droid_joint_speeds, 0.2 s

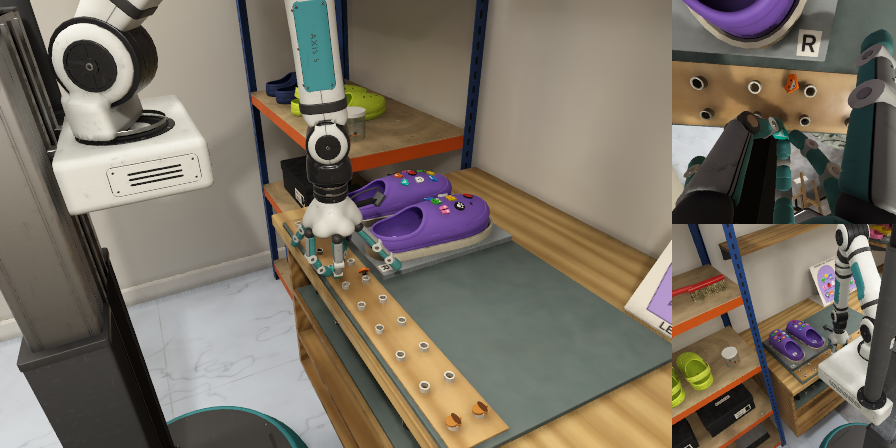R joints 20 37 139 3 4 117, 354 -108 47, 0 0 -100, -77 -64 0, 14, tips 0 -16 146, 109 -35 133, 8 11 147, -10 12 146, -107 -35 134. Torso joints 823. Base. Camera 84 -767 541, 34 80 -49, 91 -41 -5

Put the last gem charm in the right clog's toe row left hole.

[-0.08, -0.57, 0.06, -0.10, 0.50, -0.58, 1.00, 0.000, 0.000, 0.000, -0.007, 0.001, 0.002, 0.000, 0.000, 0.000, 0.000, 0.000, 0.000, 0.026, 0.008, 0.016, 0.000, 0.000, 0.000, 0.00]
